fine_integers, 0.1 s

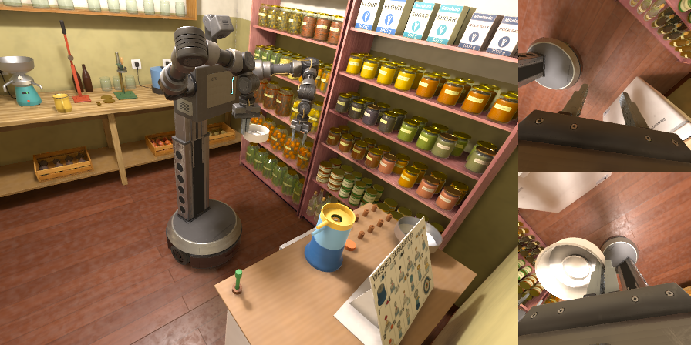R 425 -167 1177, 0 0 -100, -55 -84 0, 4. L 482 285 997, 0 0 -100, 100 8 0, 57. Base. Camera 1081 -1040 1685, -45 71 -55, 80 59 11
42492,-16658,117658,-30091,8980,-39,361,48179,28534,99653,-21294,-23075,4,5748,0,0,0

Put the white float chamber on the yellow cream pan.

42408,-16630,117726,-30083,8975,-59,401,48123,28547,99685,-21302,-23085,-7,5748,712,-29,-880
